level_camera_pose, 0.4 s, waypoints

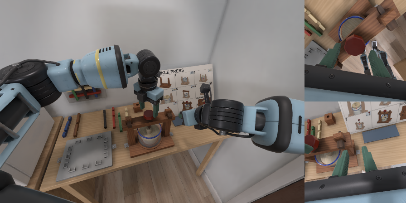R 136 362 349, -20 70 69, 96 0 27, 30. L -15 364 379, 0 100 1, 77 0 -64, 64. Base. Camera 591, 0 64 77, 100 0 0
R534590337480570569596500527030 L496591345500600501577500436064 B500500500

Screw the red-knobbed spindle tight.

L495582329500600500577500436064
